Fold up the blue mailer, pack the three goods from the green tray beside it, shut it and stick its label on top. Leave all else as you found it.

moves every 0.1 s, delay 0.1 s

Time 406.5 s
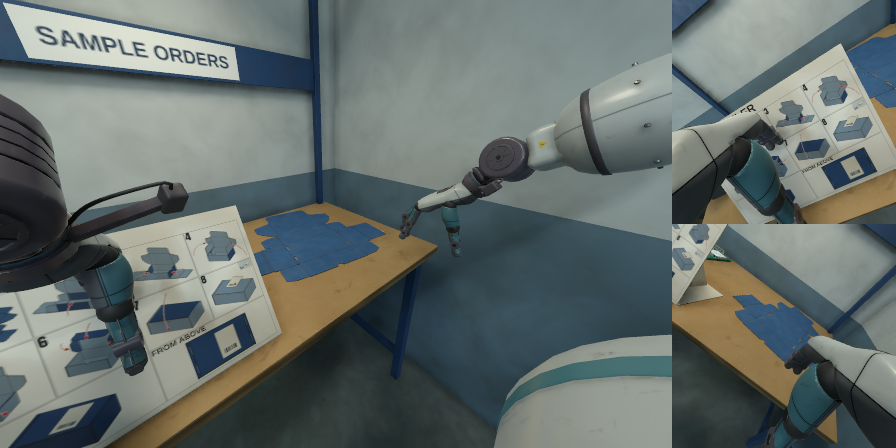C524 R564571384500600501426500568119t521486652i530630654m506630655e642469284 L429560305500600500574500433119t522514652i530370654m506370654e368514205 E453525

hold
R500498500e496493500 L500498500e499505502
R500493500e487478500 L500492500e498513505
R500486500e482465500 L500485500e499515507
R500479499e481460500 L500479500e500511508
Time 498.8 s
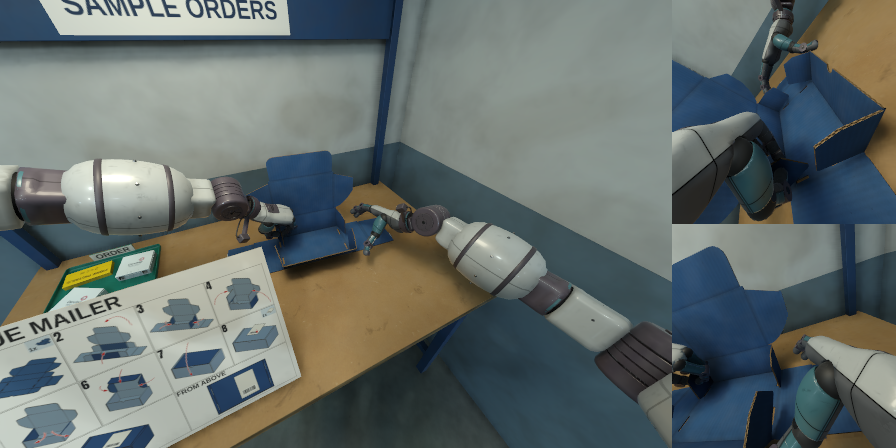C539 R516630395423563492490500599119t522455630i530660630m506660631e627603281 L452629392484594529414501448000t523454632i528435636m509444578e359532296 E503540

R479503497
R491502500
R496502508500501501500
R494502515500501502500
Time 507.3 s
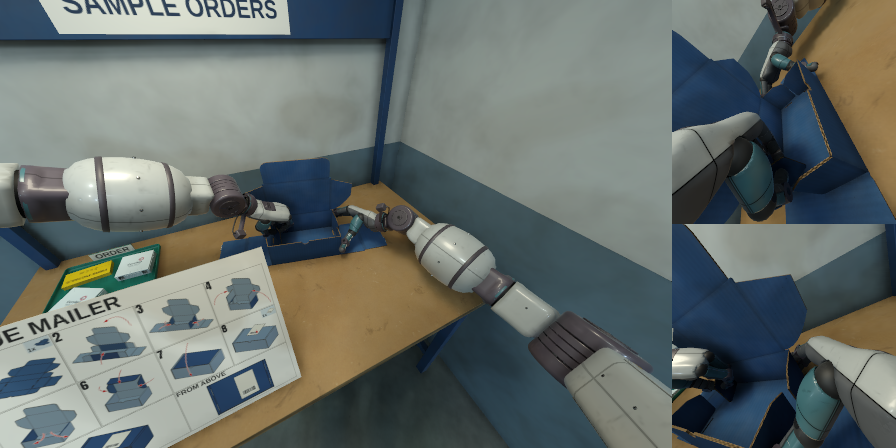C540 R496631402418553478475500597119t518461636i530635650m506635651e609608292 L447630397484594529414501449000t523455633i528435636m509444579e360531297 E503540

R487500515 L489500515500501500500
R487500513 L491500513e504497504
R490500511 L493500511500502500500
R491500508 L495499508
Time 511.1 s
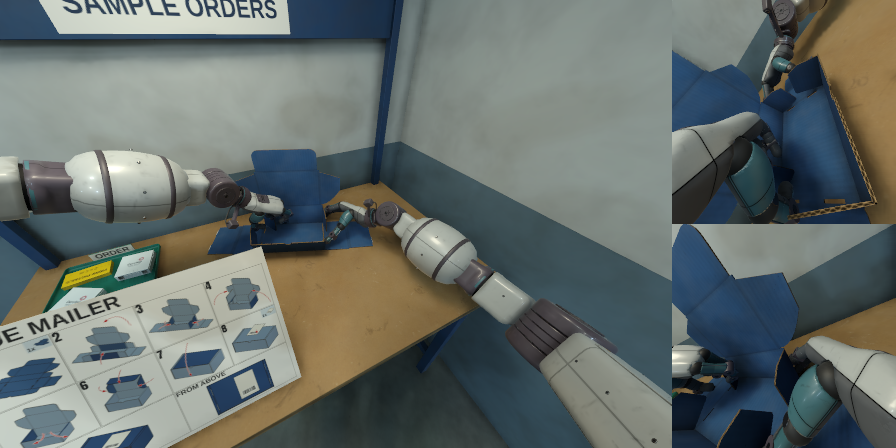C540 R491632408417553481478501598119t522484650i530634651m506634653e603607297 L442629404485594530413501451026t524475633i525409635m508447597e361531298 E503540

Lm500500497
Rt500499500i500499500 L499502500499500500500m500499497
R500500499501500500500t500499499 Lm500499497
L499500501499500501500m500498497
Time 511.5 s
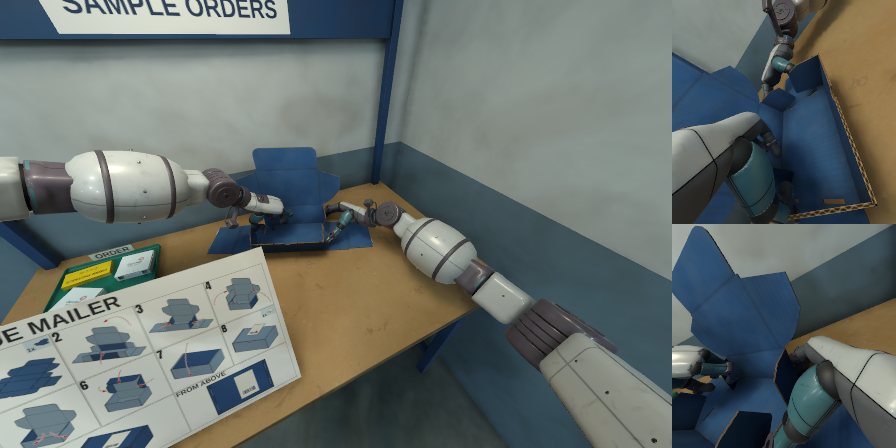C540 R491632408417553481478500598119t522483651i530634651m506634653e603607297 L442630404485595529413501451027t524475633i525409635m508446592e361531298 E503540

L499499501
L500498500m500499500
R500500500 Lm500500501
L500499500m500501502
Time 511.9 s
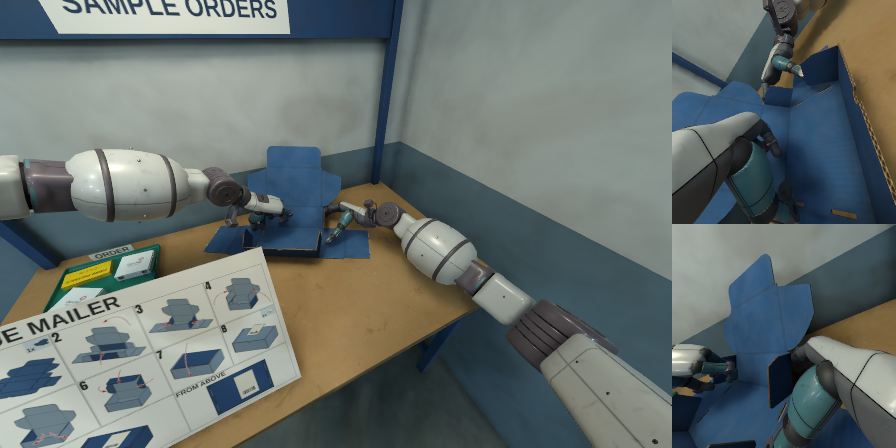C540 R491632408417553481478500598119t522483650i530633651m506634653e603607297 L442629404484595528413500451027t524475633i525409635m508445591e361531298 E503540

hold
hold
hold
R500499500
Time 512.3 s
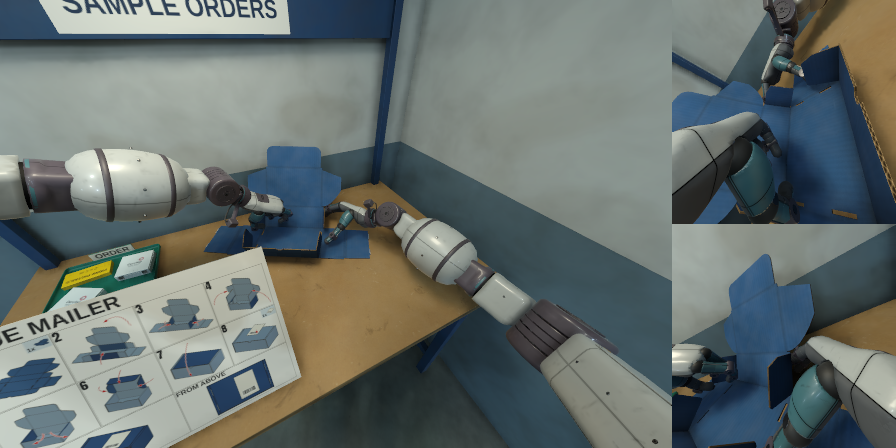C540 R491632408417553481478500598119t522483650i530633651m506634653e603607297 L442629404484595528413500451027t524475633i525409635m508446593e361531298 E503540

R500498499 L500499499
R500497498 L500499498
hold
hold
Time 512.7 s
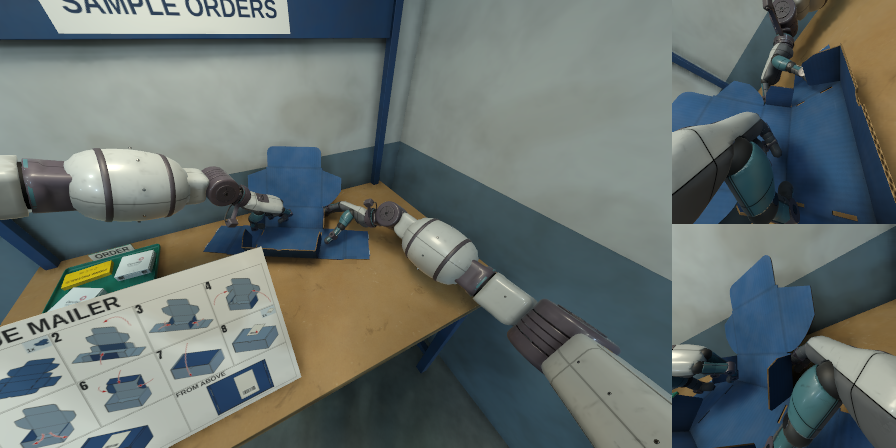C540 R491631408417553481478500598119t522483650i530633651m506634653e604607297 L442629404484595528413500451027t524475633i525409635m508446593e361531298 E503540

L500500500
R500500500i501500500
L500496499
L501485497
Ri500501500 L501473494
L502468493e494486492
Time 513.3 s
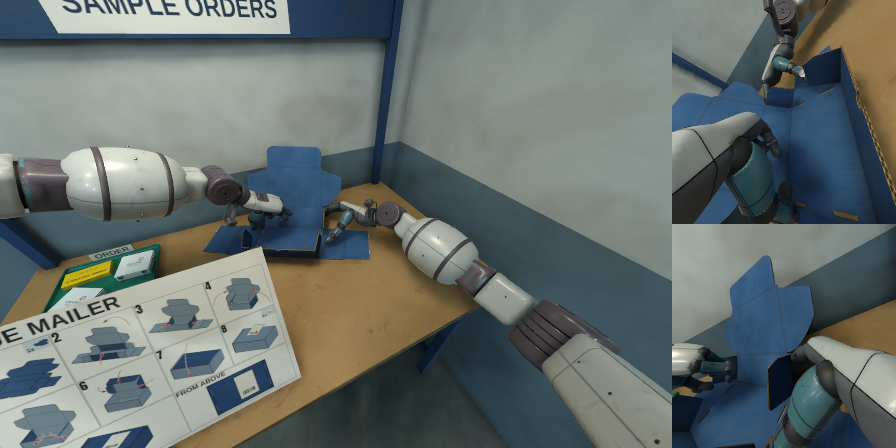C540 R491631408417553481478500598119t522483650i530633651m506634653e604607296 L442625403484595528413500451027t524475633i525409635m508446593e360529296 E503540

L499471490498500498500e491488488
L495482484494500492500e486500484
L488491479491500487500e479511476
L484500475489501484500e478521475
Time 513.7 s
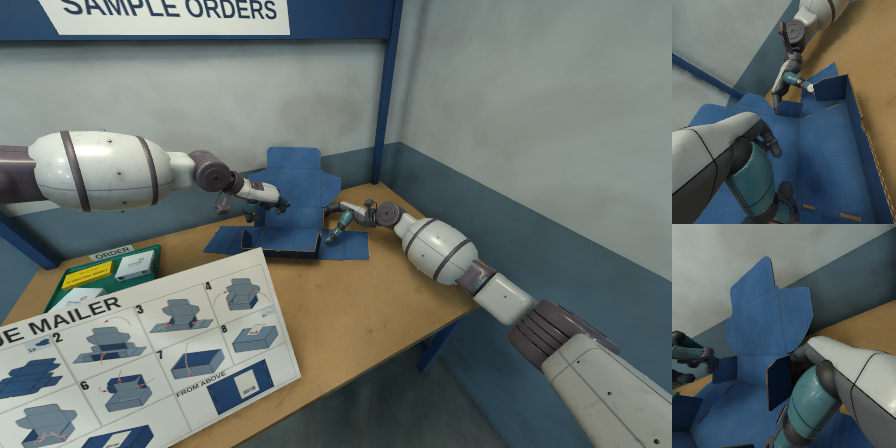C540 R491631408417553481478500598119t522483650i530634651m506634653e603607297 L441615398490597524413503451027t524475633i525409635m508446593e354528290 E503540

Ri500499500 L485499477490501483500
L487509478490501485500
L491516483492501488500
L495527490
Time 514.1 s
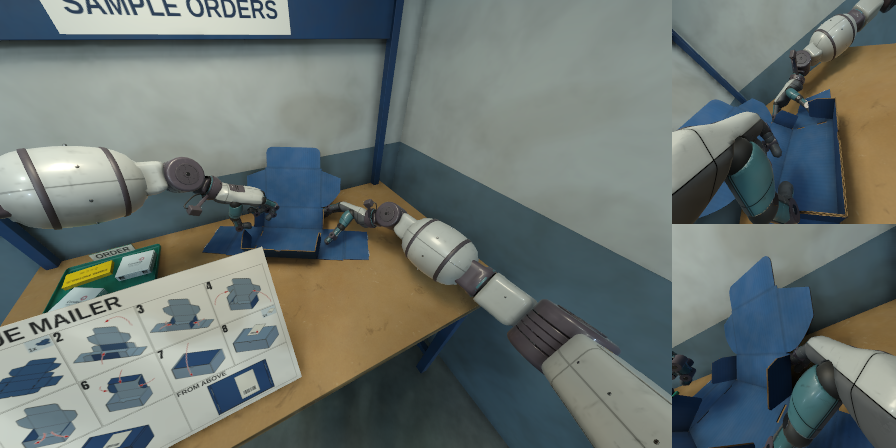C540 R491632408417553481478500598119t522483650i530633651m506634653e604607297 L437616388511599511414515451027t524475633i525409635m508446593e347537281 E503540

L501531499
L511529506e510509515
L521527511t506504504e514507520
L527525512499499497500t508506505e514509519
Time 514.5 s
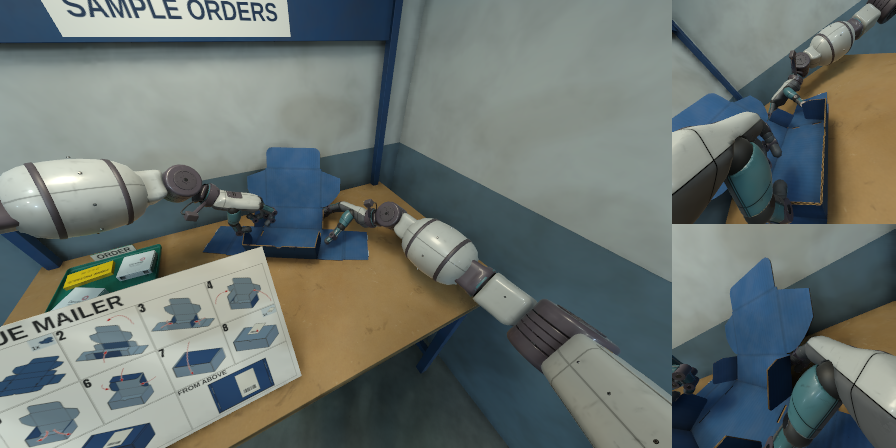C539 R491631408417553481478500598119t522483650i530634651m506634653e603607298 L438620390512599509414515452022t517470629i525409635m508446593e351538287 E503540

L527522509t509508505e513510517
L528516503t509506504e511508514
L530517500t506504504e509508511
L531517495e506507507
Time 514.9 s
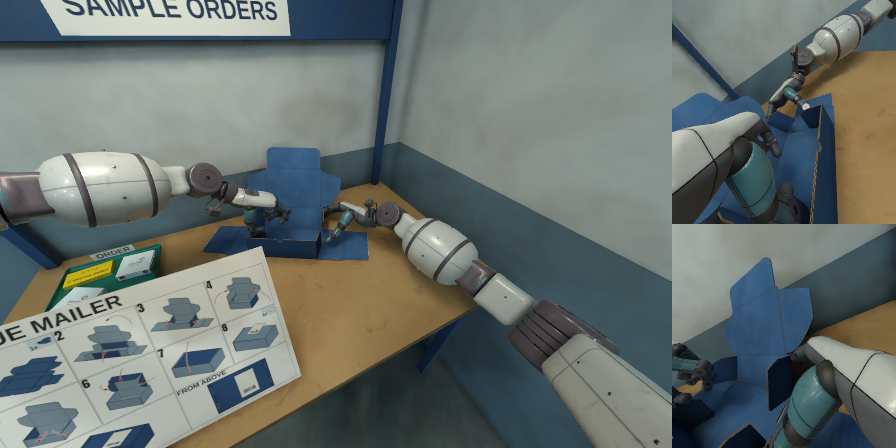C539 R491631408417553481478500598119t522483650i529634651m506634653e604607298 L449622393511599507414513450029t526477634i525409635m508446593e357536295 E503540

L528517492t502500501e504507505
L516514493t500499500e499508499
R500500500500500500500 L503504496t499499499e496507496
L495480499t497498498e492499491
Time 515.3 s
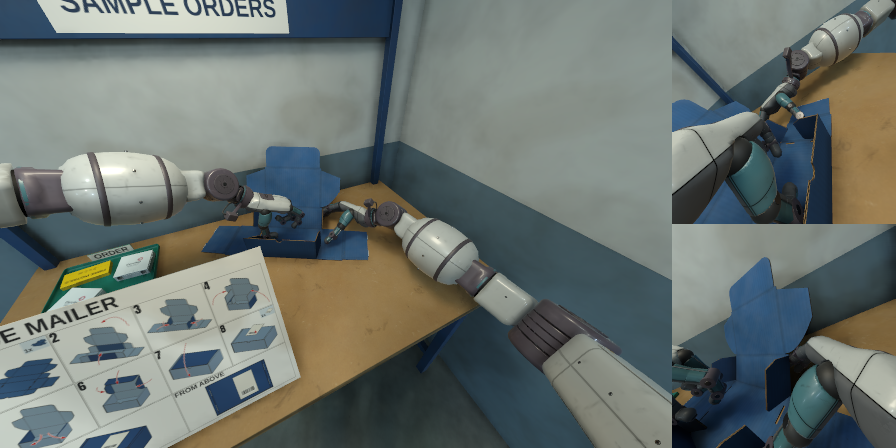C540 R491632407417553481478500598119t522483650i530633651m506634653e604606296 L458626389512599507414514450030t528478636i525409635m508446593e358535295 E503540

L487467500t497498498e489492487
L470473502501499499500e483495479
L453490503t498499499e480505475
L443500504500498500500e480509474
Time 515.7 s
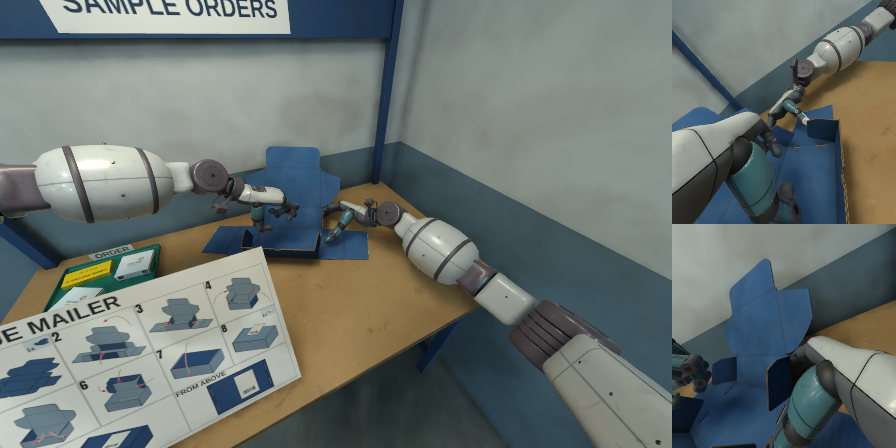C539 R491631408417553481478500598119t522483650i530633651m506634653e604607297 L449616390514599509415517450028t525475634i525409635m508446593e352534288 E503540

L442503504499497500500e482508475
L444505503499495501500e485506478
L445509501498494502500e487504480
L447513499497492504500e489501482
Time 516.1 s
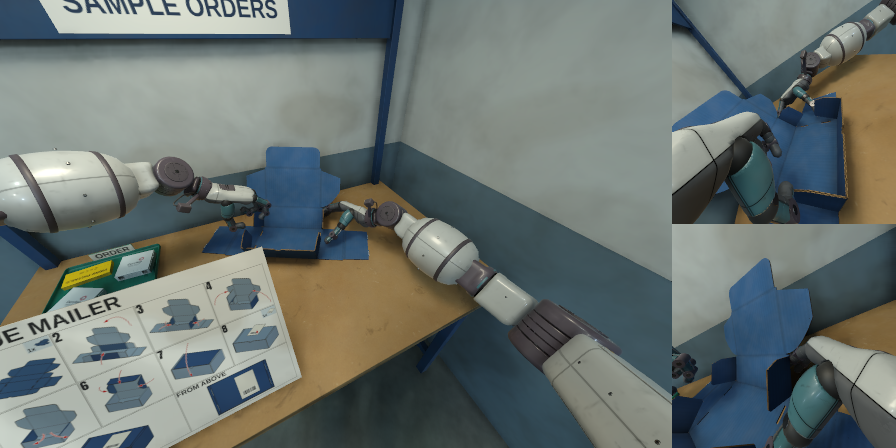C540 R491631408417553481478500598119t522483650i530633651m506634653e604607296 L426617391514599509418516445027t524475633i525409635m508446593e346537278 E503540

L447516500497491504500e490501483
L448518499497491505500e492500486
L453521499497492504500
L469526499498494503500
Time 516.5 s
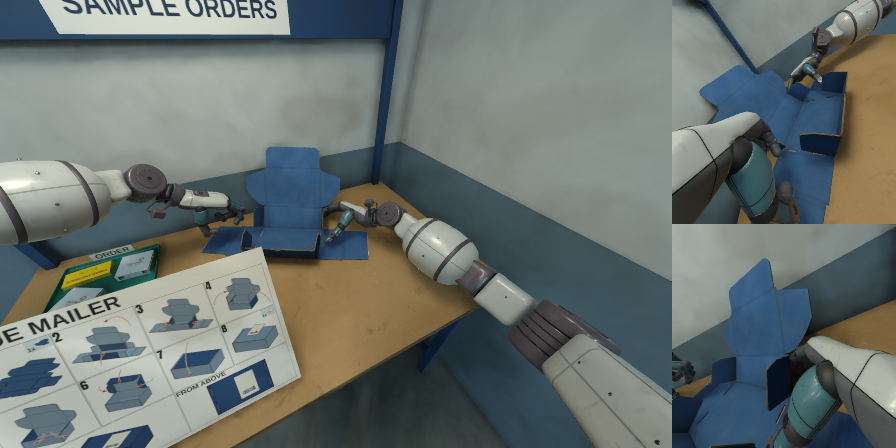C540 R491632408417553481478500598119t522483650i530633651m506634653e604607296 L404624390507600506424509435027t524475633i525409635m508446593e342538272 E503540

R500501500 L484530499
L496519500
L500506501500499501500
hold
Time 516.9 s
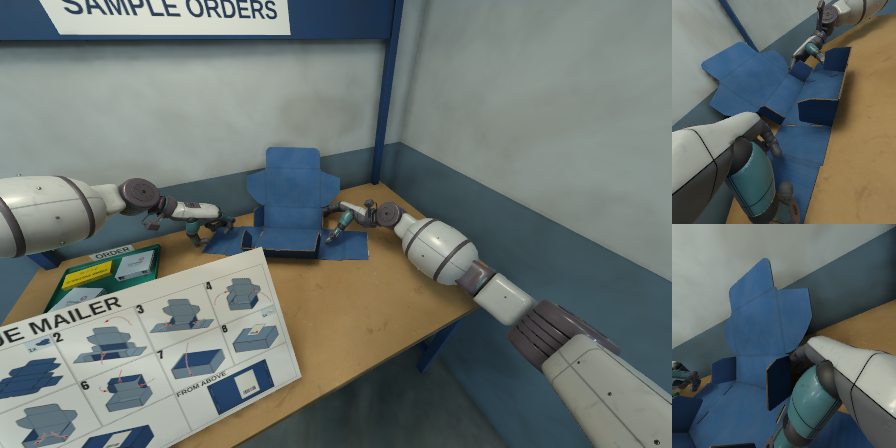C540 R491632408417553481478500598119t522483650i530633651m506634653e604607296 L398633390506600504427507432027t524475633i525409635m508446593e342541272 E503540

hold
R511499498t500502501i500499501m500498501 L500487500
R522499495t500505503i500496503m500494502 L501475500500501500500e498490497
R526497488t499508503i500493503m500491501 L508466500501504499500e499489499
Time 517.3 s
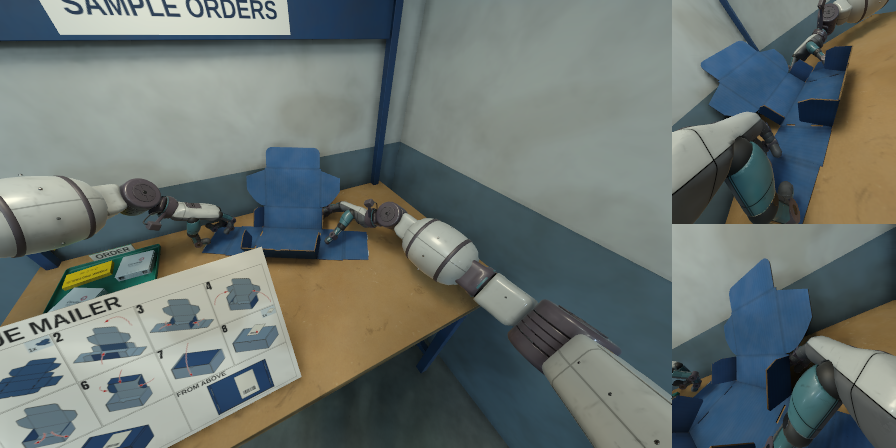C540 R494631407417553481478500598119t522483650i530633652m506633653e607607295 L398630390505600504427507432027t524475633i525409635m508446593e342539271 E503540

R520495480m500496501 L517468499501508499500e501492502
R512492473500500501500t500503501i500497501m500496500 L526473499501513498500e504497507
R505489470501501502500i500497500m500497500 L532480499501516497500e507499512
R500478476503505506500i500496500 L535483500502518496500e509502516
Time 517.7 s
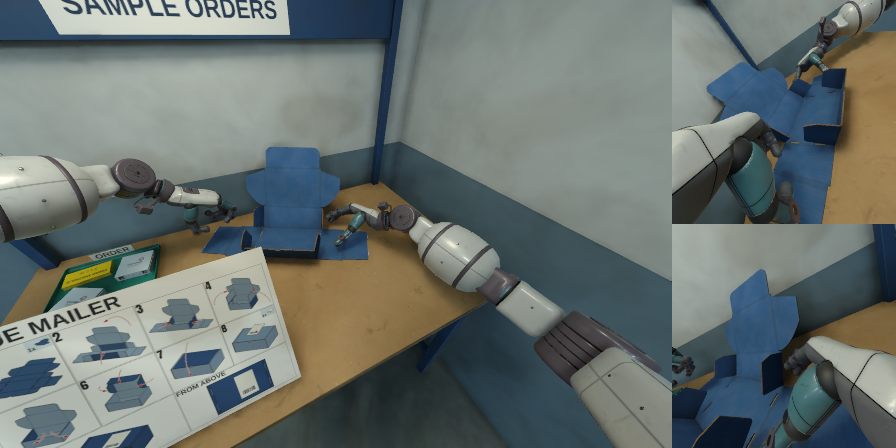C539 R500629399417553482479500598116t521490653i530627654m506626654e617607287 L406617390508600505419509442027t524475633i525409635m508446593e343537274 E503540

R499463488505509510500t500503500 L536482500502518496500e511501519
R496459495506511512500 L536483499501518496500e512503520
R492458500506512513500t500503500 L534483500502516496500e512501519
R481473501504508510500 L521491500501510497500
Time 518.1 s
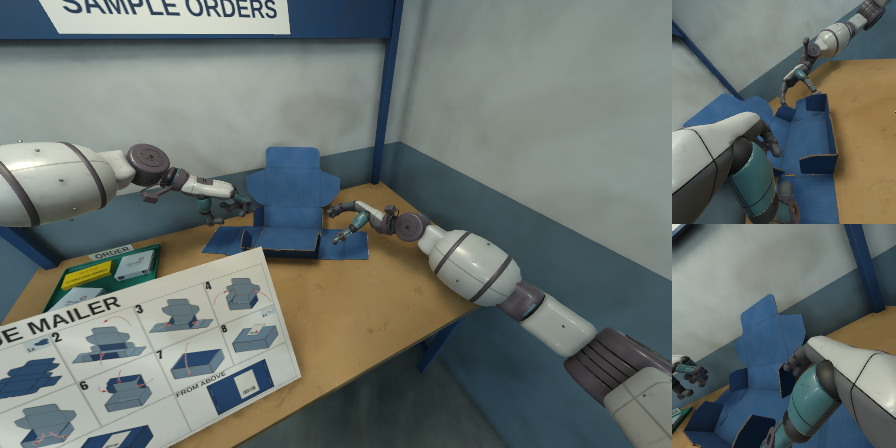C540 R499613394409542497492490599110t521492653i530623654m506624654e622608281 L421609390514599506408515465027t524475633i525409635m508446593e347537281 E503540

R470486502503505506500 L508496500500504499500
R462498502501502502500
R464502502
R478502502
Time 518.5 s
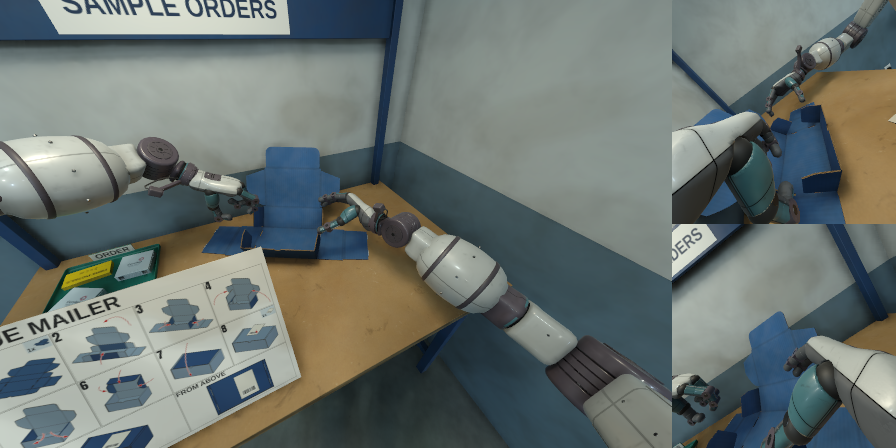C540 R487608395407536504499487599110t522493653i530623654m506624654e612615283 L425608390516599505406517471027t524475633i525409635m508446593e348537282 E503540

R492502500
hold
hold
R499505500
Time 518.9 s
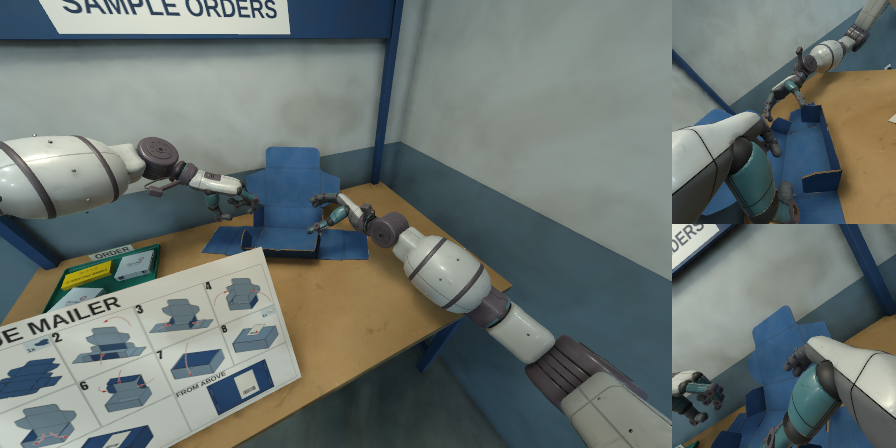C540 R483609395407535504500487599110t522493653i530623654m506624654e610616284 L425608390516599505406517471027t524475633i525409635m508446593e348537282 E503540

R497511500
R497513500
R499509500
R501505500
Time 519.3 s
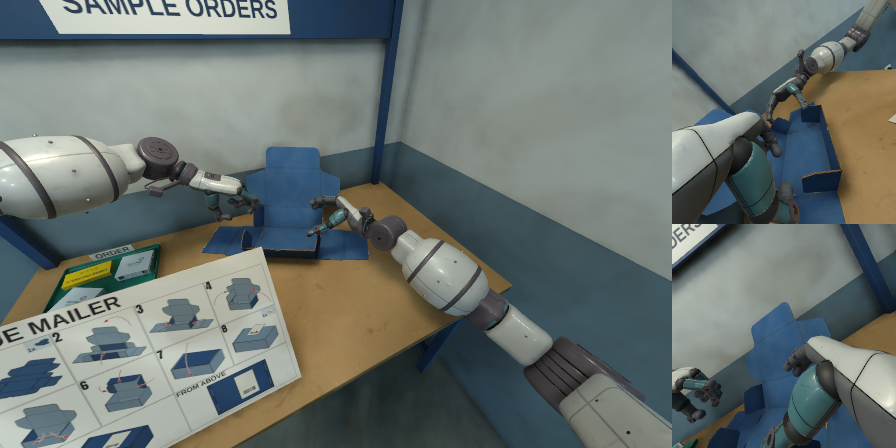C540 R483613395407535504499487599110t522493653i530623654m506624654e609618283 L425608390516599505406517471027t524475633i525409635m508446593e348537282 E503540

hold
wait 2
Rt500505500i500495500m500495500
R499500499501500500500t500509500i500491500m500492500
Rt500511500i500489500m500489500
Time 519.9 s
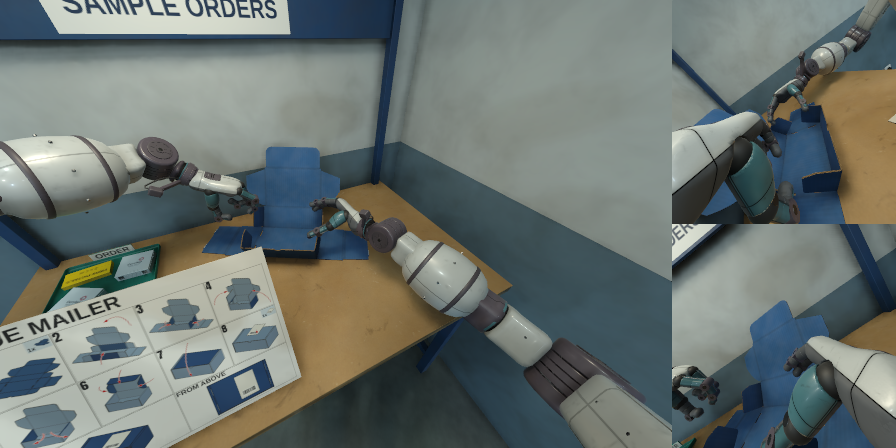C540 R483613395407535504500487599104t522496653i530620654m506621654e609618283 L425608390516599505406517471027t524475633i525409635m508446593e348537282 E503540

R500501498t500511500i500490500m500489500
Rt500511500i500490500m500489500
R500501499t500511500i500489500m500489500
R500500499501500500500t500511500i500489500m500489500
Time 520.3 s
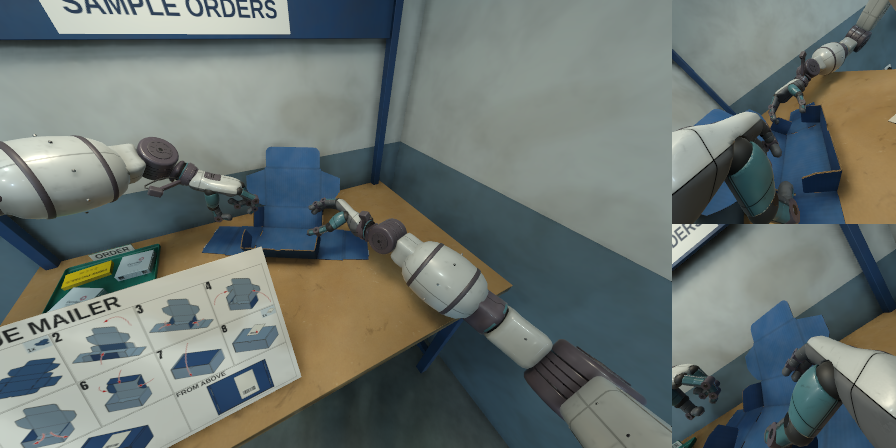C540 R483614395407535505500486599077t522510653i530606654m506607654e609618282 L425608390516599505406517471027t524475633i525409635m508446593e348537282 E503540

Rt500511500i500489500m500489500
R500500498t500509500i500495500m500495500
R500500498501500500500t500502500i500495500m500496500
Rt500502500m500496500
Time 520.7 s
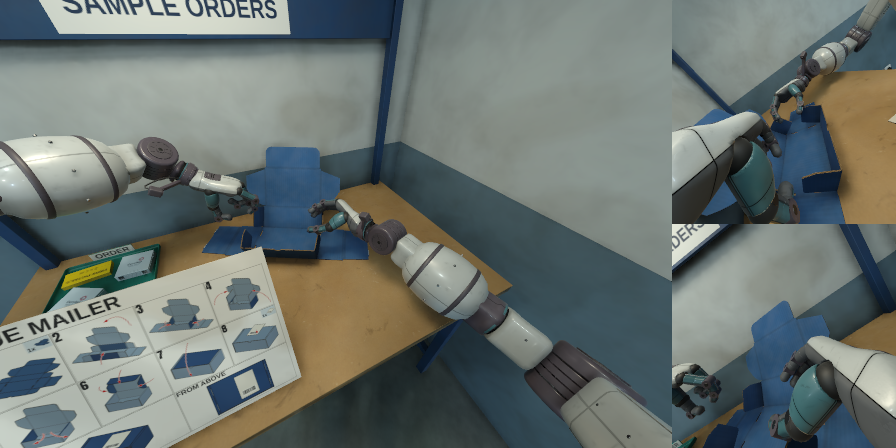C540 R483614394407535505499485599054t522522653i530595654m506596654e609619281 L425608390516599505406517471027t524475633i525409635m508446593e348537282 E503540

R500501499i500499500m500499500
Rt500512498i500493499m500497499
R500501499501500500500t500501500i500499500m500499500
R500500499t500505500i500496500m500497500
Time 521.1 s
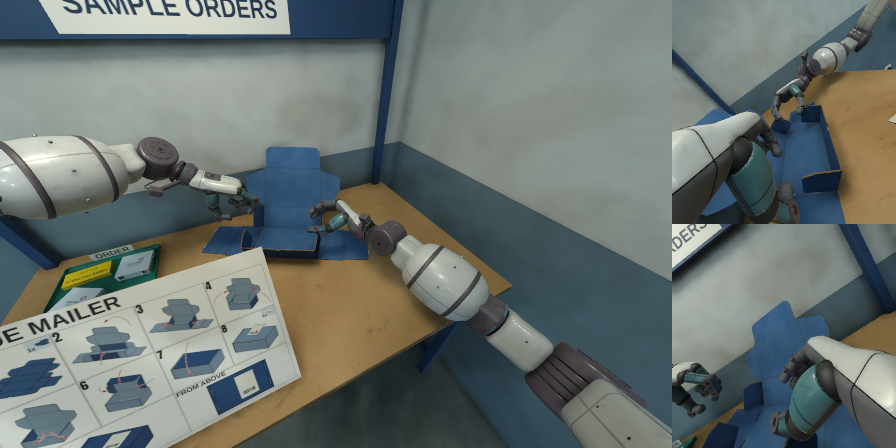C540 R483614394407535505499484599044t522527652i530590654m506593654e609619281 L425608390516599505406517471027t524475633i525409635m508446593e348537282 E503540

R500501498501500500500t500495501i500503501m500500501
R500501498501500500500
R500502498501500500500
R500502499501500500500
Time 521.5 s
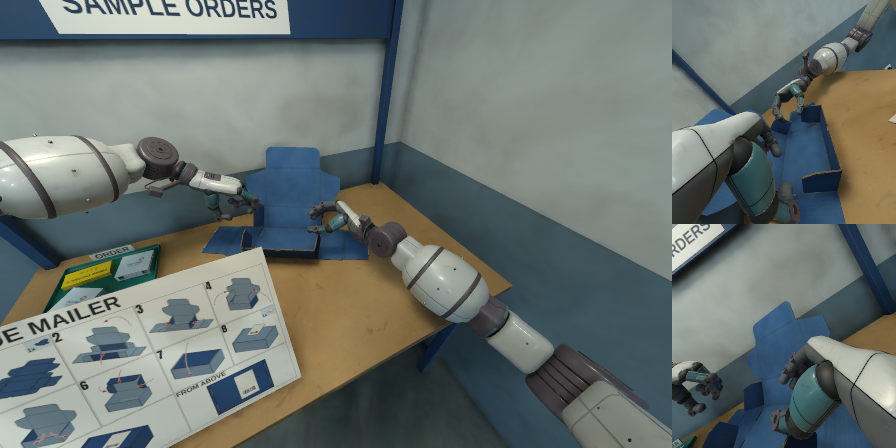C540 R483614393407535506500482598047t522524653i530592655m506592654e610619280 L425608390516599505406517471027t524475633i525409635m508446593e348537282 E503540

R500502499501500500500
R500502498502500500500t499499500
R499502498t498499500
R499503498502500500500
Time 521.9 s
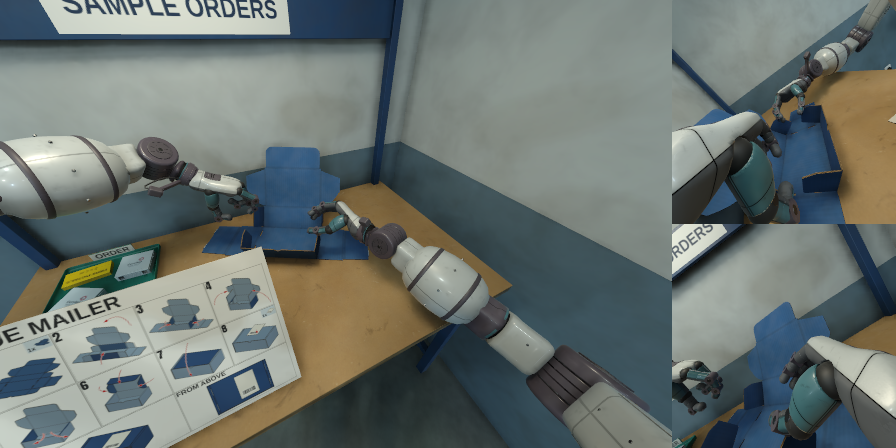C540 R483614393407535507499480598047t523525653i530592655m506593654e610620280 L425608390516599505406517471027t524475633i525409635m508446593e348537282 E503540

R499504498t497498500
R500506499t496498500
R500507499t495497500
R499509500t494496500
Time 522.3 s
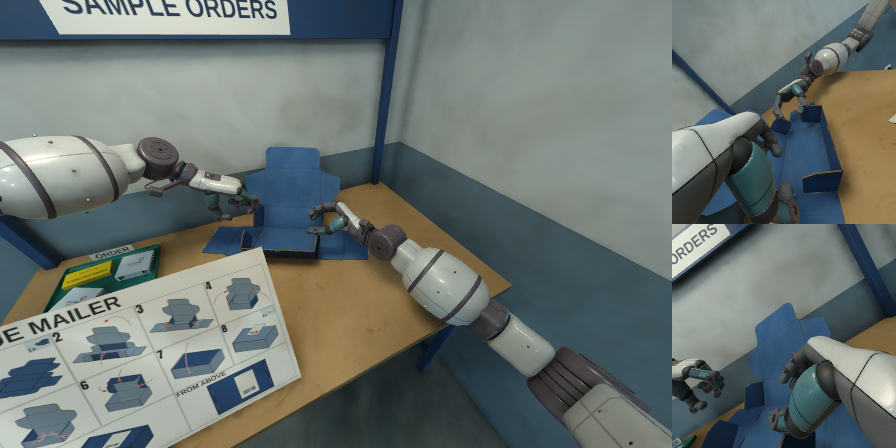C539 R483615392407535507499479598046t525526653i530592655m506593654e610620280 L425608390516599505406517471027t524475633i525409635m508446593e348537282 E503540

R499510499t493494500
Rt491493500
R499509499t490492500
Rt488491500
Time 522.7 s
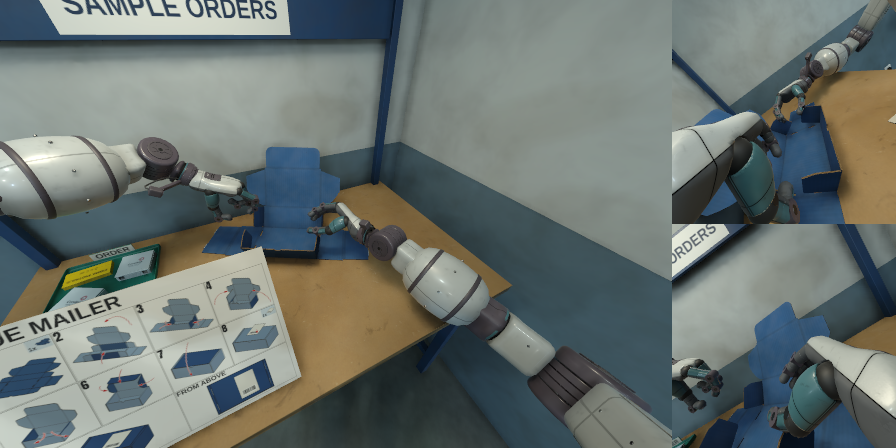C539 R483615393407535507499480598045t527527653i530592655m506593654e610620280 L425608390516599505406517471027t524475633i525409635m508446593e348537282 E503540

Rt487491500m499500500
R499507499t486490499
R498501499t486486499i500504500m499504500
R499494500t486481498i500507500m500508500
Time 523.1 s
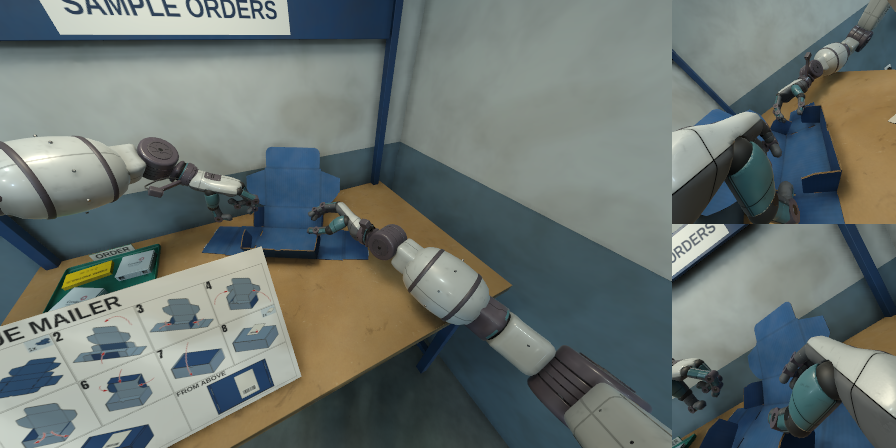C539 R483614393407536506499480598048t523524653i530593655m505593654e610619280 L425608390516599505406517471027t524475633i525409635m508446593e348537282 E503540

R499489503499500501500t487478498i500510500m500511500
R501488508496500501500t491478497i500511500m500510500
R503489514493501501500t501486499i500511500m500510500
R504493517491501500500t509496501i500511500m500510500e498488515
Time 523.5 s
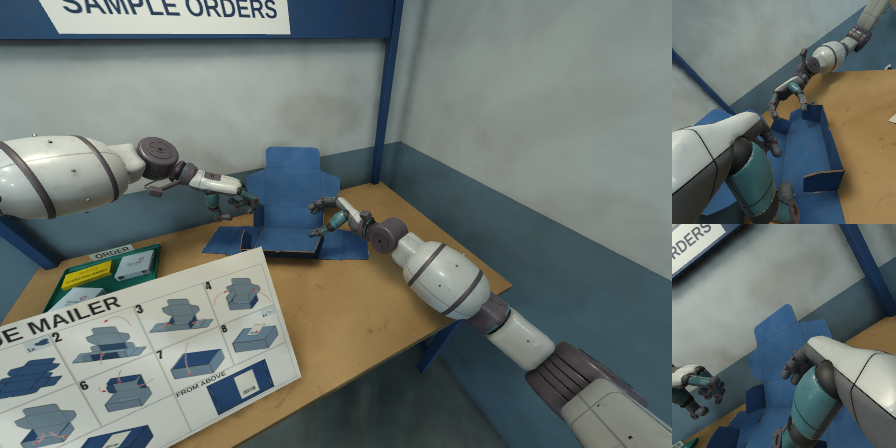C540 R483610395407535505500486599087t511499651i530606655m505606654e609618283 L425608390516599505406517471027t524475633i525409635m508446593e348537282 E503540

R504496518489501500500t510503502e498486516
R505498518489501500500t507505502
R503502513491500500500
R502506508494500500500
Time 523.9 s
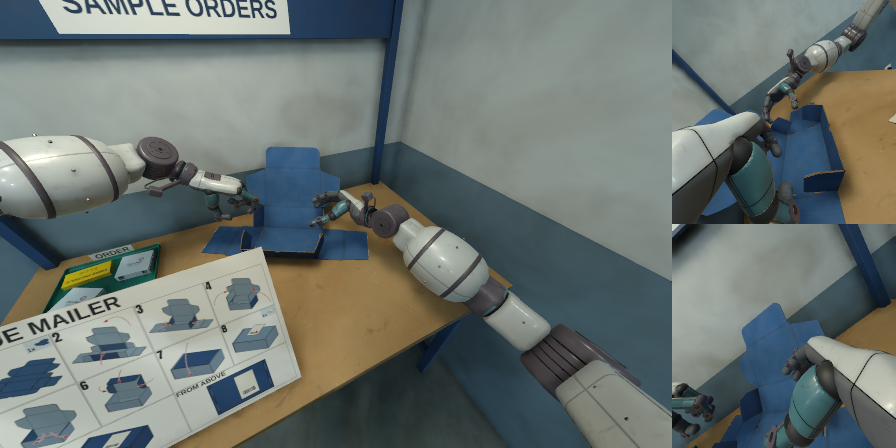C540 R485609402406535500500501600091t521502653i530613655m505613654e608613289 L425608390516599505406517471027t524475633i525409635m508446593e348537282 E503540

R501509503
R501509501498501500500
R500509500
R500507500499500499500
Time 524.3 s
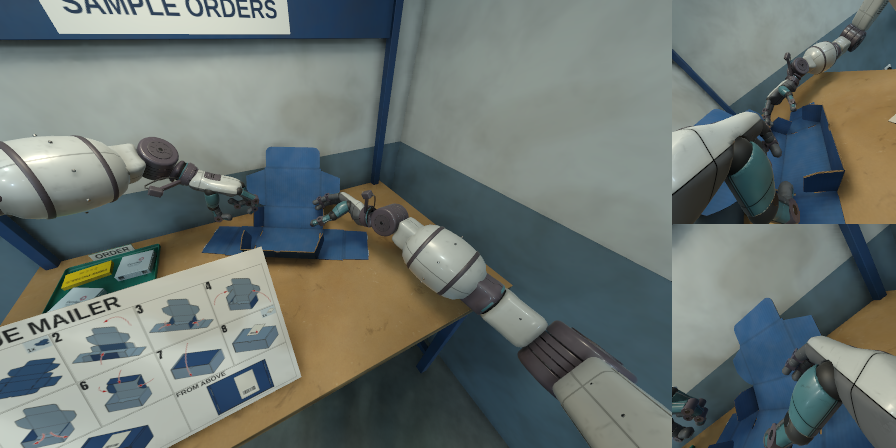C540 R485613403406535499501504600090t521503653i530613655m505613654e607613289 L425608390516599505406517471027t524475633i525409635m508446593e348537282 E503540

R500505500
R500502500
R500501495501500500500
R500499489502500500500
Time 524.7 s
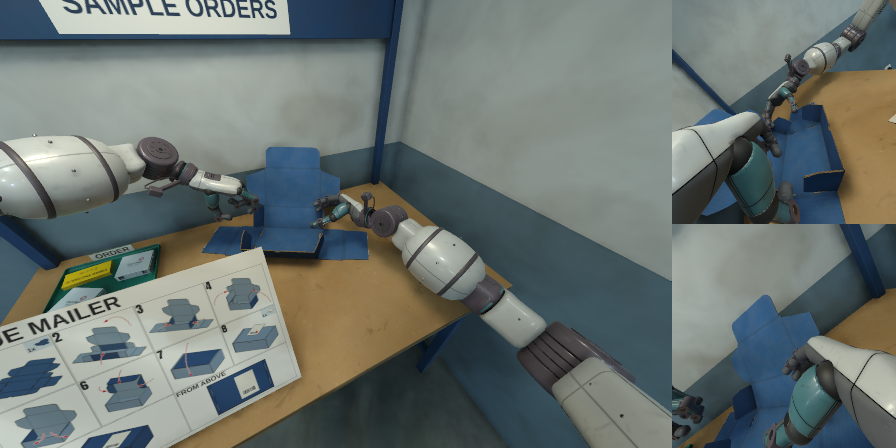C540 R485614402407536499501504600090t521503653i530613655m506614654e607613288 L425608390516599505406517471027t524475633i525409635m508446593e348537282 E503540

R500499486503500500500
R499498485m500499500
R498499485502500501500
R499500486
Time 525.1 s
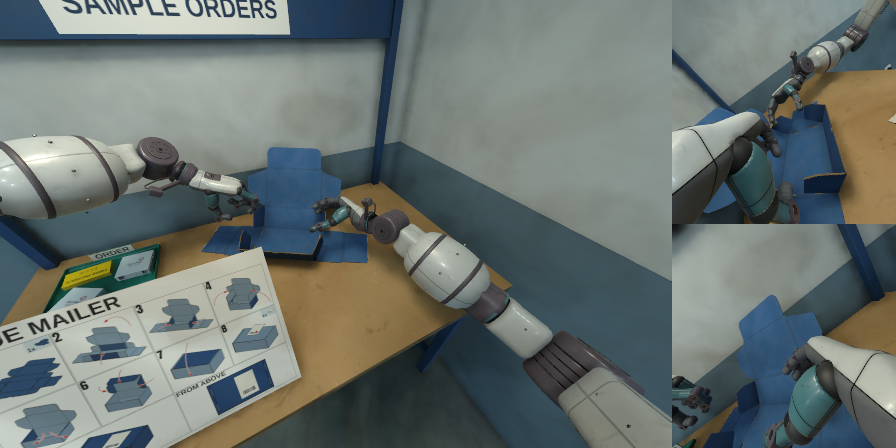C540 R485613396407536501501501600090t521503653i530613655m506614654e609616284 L425608390516599505406517471027t524475633i525409635m508446593e348537282 E503540

R499501486500500500500
R500500487499500500500
R499501486498500500500
R500501487497500500500e506501495
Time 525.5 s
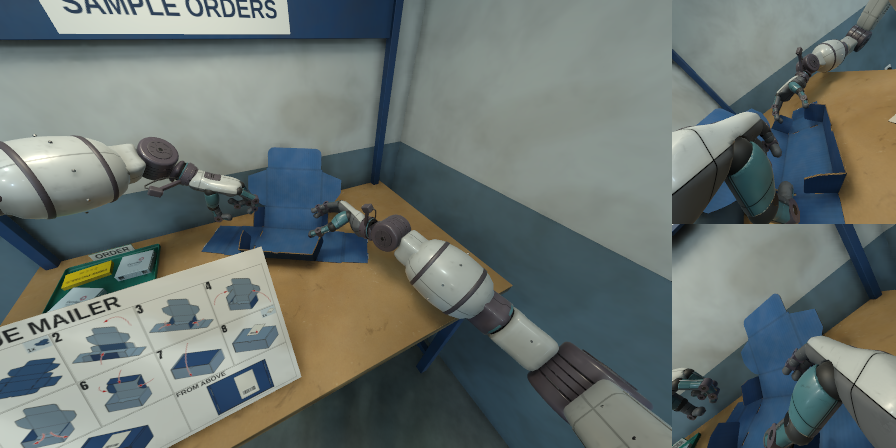C540 R485614391407536501501501600090t521503654i530613655m506613654e611619280 L425608390516599505406517471027t524475633i525409635m508446593e348537282 E503540

R499502487496500500500
R499502489495499500500
R499502492
hold
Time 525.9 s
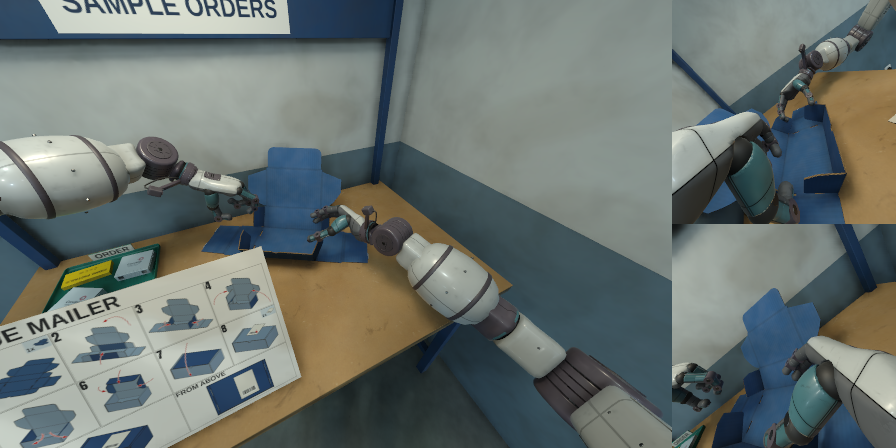C540 R485614386407536498501507600090t521503654i530613655m506613654e612619279 L425608390516599505406517471027t524475633i525409635m508446593e348537282 E503540

R500501499500500500500
hold
hold
R516497497t500497500i500503500m500503500 L518506501499502502500t500501500i500498500
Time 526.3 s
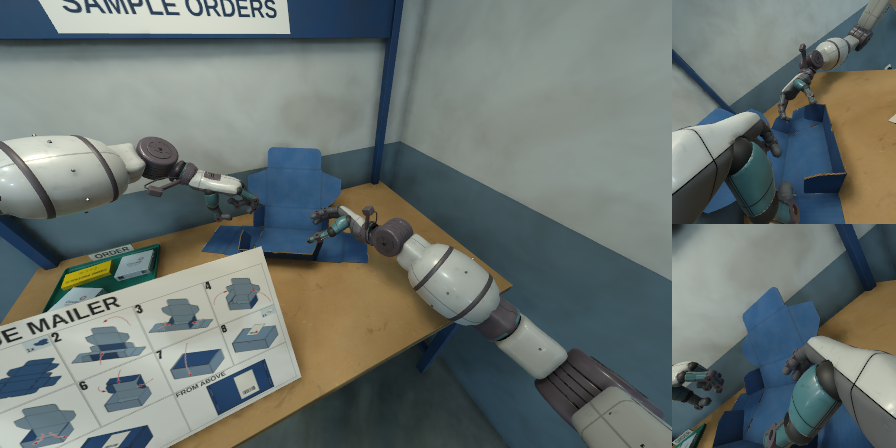C540 R485614386407536498501507600090t521503654i530613655m506613654e613619279 L425608390516599505406517471027t524475633i525409635m508446593e348537282 E503540

R532494494t500494500i500506500m500506500 L536513501499505505500t499505506i498495506
R542494495499500501500t500491500i500509500m500510500 L549516501499506506500t497508512i497492511e522496529
R540496500496501501500t500490499i500510499m500511500 L549515501499505507500t497510516i497490516e524494530
R525503514491502502500t500490499i500510499m500511500 L546516501499505506500t499508513i499491513e525495529
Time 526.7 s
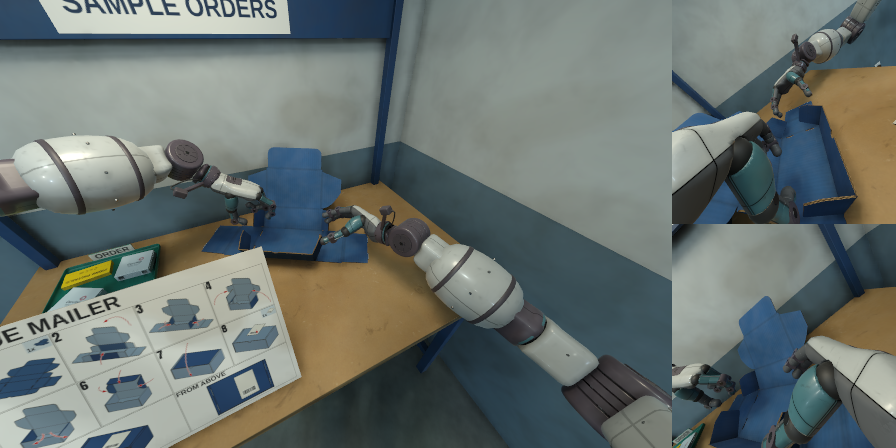C540 R498612384406535498502509600109t521493653i530623655m506623655e623614274 L441613390509600502403509477040t522483645i522400647m508446593e356536292 E503540

R508511528485503503500t501490497i500510497m500511498 L542519501499505506500t502511508i500495507e526498528
R497516537482504504500t500488495i500510495m500511496 L534524501499504505500t502511504i500491503e525502526
R495517538482504503500t500488494i500511494m500511494 L526531501499503503500i500491501e521507521
R487514530485504502500t500487493i500512493m500511493 L514535500t500505500i500493500
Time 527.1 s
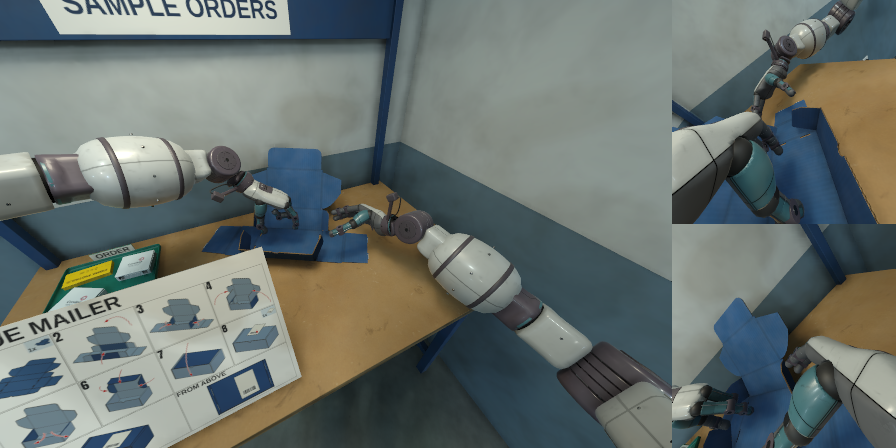C540 R500618397405530495505532595119t521480649i530635650m506637651e617612282 L455624390502600500401502483058t523496654i521388655m508446593e366537303 E503540

R477508520489503501500t499490493i500510493m500510493 L506532500t498503500
R470506510493502500500t499494496 L500527499
R469503505496501499500t500497498 L499519500501500500500
R472502502e483500511 L499514500
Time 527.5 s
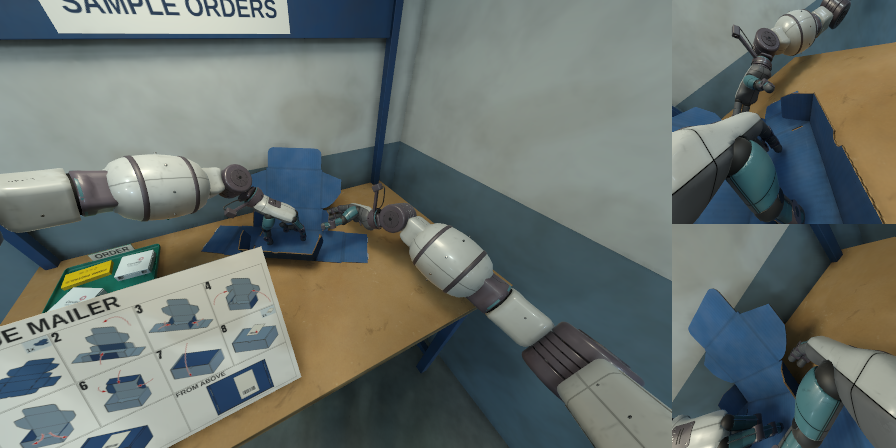C540 R490620403404528494507543590119t521470643i530645643m505646644e607613289 L457635391502600500401502483062t521499653i522386654m508446593e368543305 E503540

R478501501499500500500i500501500 L500512500
R487501500499500500500 L500512499
Lt500498500
hold
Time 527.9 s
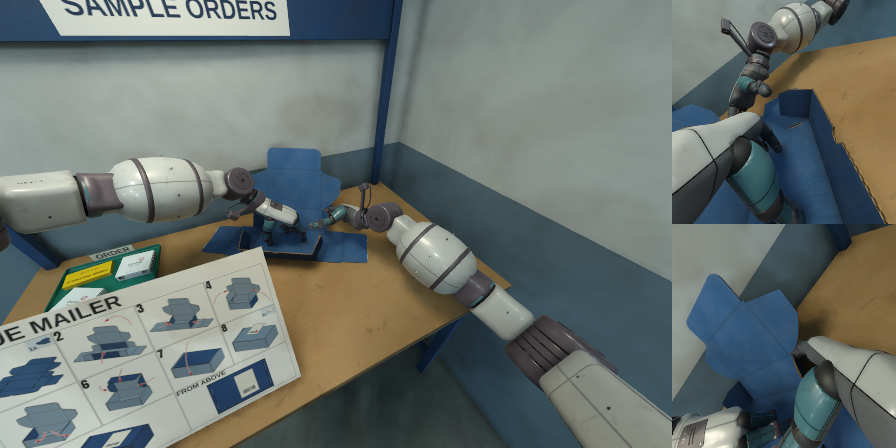C539 R483620403404528494507544589119t521470643i530647643m505647644e603613292 L457636392500600501401500483065t521501653i521386654m508446593e368543306 E503540

Lt500496500
Ri500498501
hold
R499501502 Lt500495501
R498502503i500498501
Li500501501
